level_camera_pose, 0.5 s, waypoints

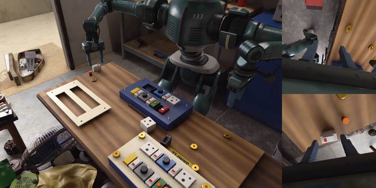R -260 604 1082, 0 100 0, -86 0 -51, 59. L 363 536 653, 0 100 -1, -73 0 -68, 56. Base. Camera 672, 0 61 79, 100 0 0
R435651520500600500414500449059 L591634413500600499427500432056 B500500500

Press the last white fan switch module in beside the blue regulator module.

R435656520
